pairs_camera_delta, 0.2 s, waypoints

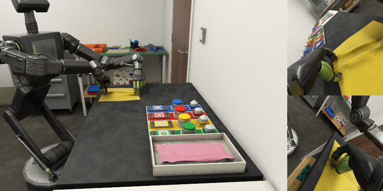R -252 -22 1307, 19 89 41, -5 -41 91, 16, tips 15 32 124, 24 64 126, 6 61 125, -10 41 65, -22 39 59. L -44 -26 1304, 3 96 27, -4 -27 96, 50, tips 16 -14 123, 24 -79 125, 6 -79 125, -10 -40 66, -22 -40 59. Base. Camera 494, -2 -92 -38

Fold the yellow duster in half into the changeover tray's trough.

R: position x=+0 y=+4 z=+0 rotation rx=-0.5 ry=+0.0 rz=+0.0 grip=-1 thumb thumb_x=+0 thumb_y=+1 thumb_z=+0 index index_x=+0 index_y=-2 index_z=+0 ring ring_x=+0 ring_y=+0 ring_z=-1 little little_x=+0 little_y=+0 little_z=+0 | L: position x=+0 y=+3 z=+3 rotation rx=+0.2 ry=-0.1 rz=+0.2 grip=+11 thumb thumb_x=+0 thumb_y=+8 thumb_z=+0 index index_x=+0 index_y=-1 index_z=+0 middle middle_x=+0 middle_y=-1 middle_z=+0 ring ring_x=+0 ring_y=+0 ring_z=+0 little little_x=+0 little_y=+0 little_z=+0 | base forward=+0 left=+0 turn_left=+0.0
